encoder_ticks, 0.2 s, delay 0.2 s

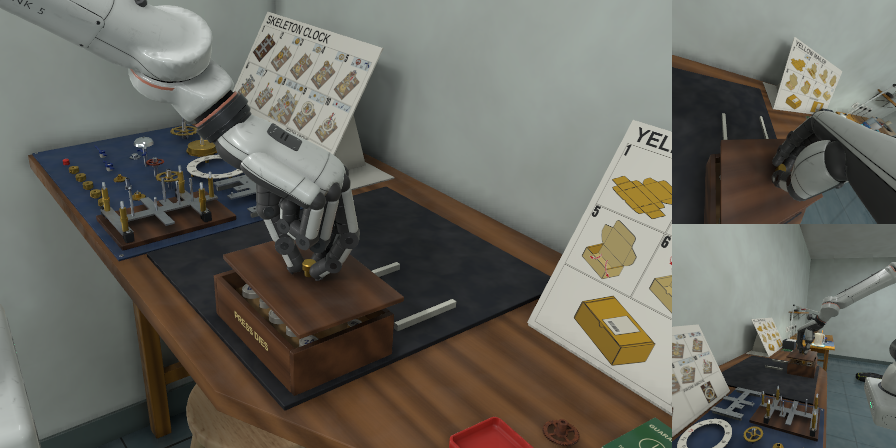R joints 1 -11 134 -53 37 59, 524 -75 122, 3 -2 -100, 80 -60 4, 7, tips 21 53 177, 33 80 178, 9 82 179, -15 61 79, -31 60 72. Torso joints 469. Base. Camera 178 -754 555, 44 78 -45, 87 -49 1
2063,1918,3569,1443,2470,2718,7,21,53,177,33,80,178,9,82,179,-15,61,79,-31,60,72,469,0,0,2048

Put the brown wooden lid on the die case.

2062,1911,3581,1441,2455,2729,0,21,66,173,32,74,176,9,75,175,-15,61,79,-30,59,72,469,0,0,2048
